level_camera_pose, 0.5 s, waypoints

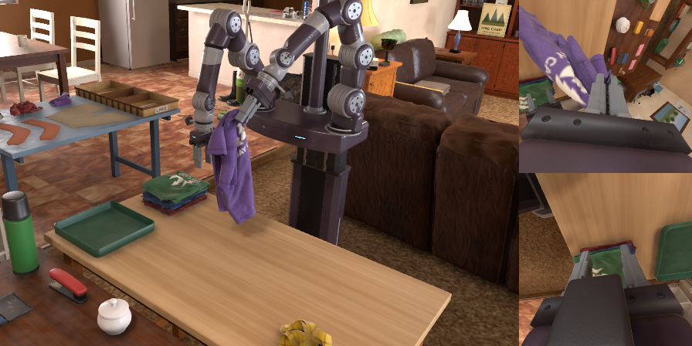R -168 691 1642, 0 100 0, -60 0 -80, 48. L -32 462 1448, -51 76 -40, -43 -63 -65, 8. Base. Camera 1711, 2 40 91, 100 -5 0
R458673660500600500440500420048 L492616612449576460457437435008 B500500500

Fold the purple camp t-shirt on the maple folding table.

R458673661500600500440500420048 L492616612449576460457437435005
